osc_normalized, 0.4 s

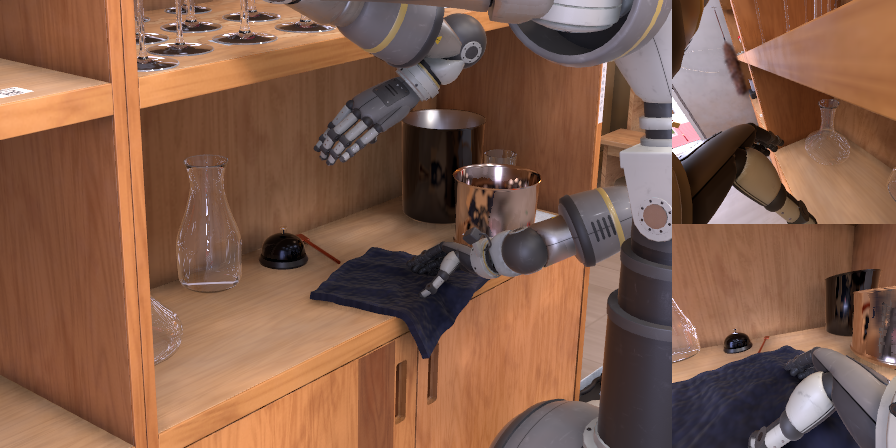R 491 -65 17, 58 49 -65, 74 -64 18, 81, tips 17 -7 103, 18 89 104, 3 90 105, -10 92 102, -19 79 88. L 427 195 316, 53 0 -85, -6 -100 -4, 81, tips 13 10 103, 18 -89 104, 3 -89 105, -11 -90 102, -24 -88 86. Camera -531 1321 718, 62 -71 -33, -75 -66 0

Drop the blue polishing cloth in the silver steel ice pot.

[0.023, 0.515, 0.020, 0.000, 0.000, 0.000, -1.00, 0.000, 0.000, 0.000, 0.000, 0.000, 0.000, 0.000, 0.000, 0.000, 0.002, -0.014, 0.001, 0.000, 0.000, 0.000, 0.000, -0.001, 0.000, 0.000, 0.000, 0.000, -1.00, 0.000, 0.000, 0.000, 0.000, 0.000, 0.000, 0.000, 0.000, 0.000, 0.000, 0.000, 0.000, 0.000, 0.000, 0.000]
